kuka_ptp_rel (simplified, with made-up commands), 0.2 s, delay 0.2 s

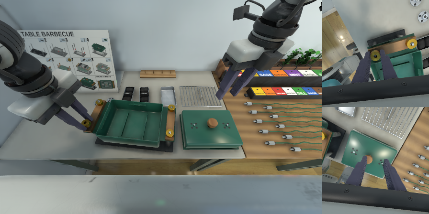R joints 120 51 -106 114 -70 90 45, 398 -221 1008, 0 0 -100, 27 -96 0, 44. L joints 91 68 -80 134 -82 97 141, 320 255 950, 0 -1 -100, 96 -26 0, 25. Torso joints 336. Base. Head 0 55. Camera 142 0 1294, 57 0 -82, 0 -100 0

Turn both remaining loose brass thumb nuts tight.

R: PTP_REL {A1 -1.71, A2 -2.06, A3 1.97, A4 -0.09, A5 -0.25, A6 -0.26, A7 -16.40}
L: PTP_REL {A1 0.28, A2 0.05, A3 -0.08, A4 -0.05, A5 0.21, A6 0.05, A7 -0.08}
L: GRIP(0.0)
SET_torso({t1 -1.1})
